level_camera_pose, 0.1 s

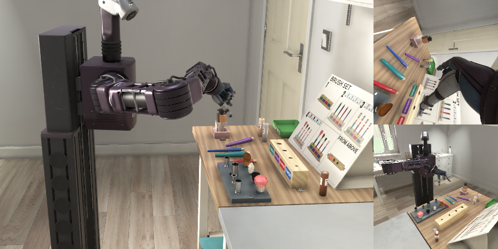R 150 444 1475, 62 78 1, 10 -9 99, 60, tips 13 -11 103, 13 88 104, 5 37 62, -8 33 56, -18 32 50. Base. Camera 637, 0 32 95, 100 -1 0
R537611619562578501510491599060t500500500i500500500m500500500r500500500l500500500 B500500500

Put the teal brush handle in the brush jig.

R538611615563577495511498599060i500501500r500501500l500500501
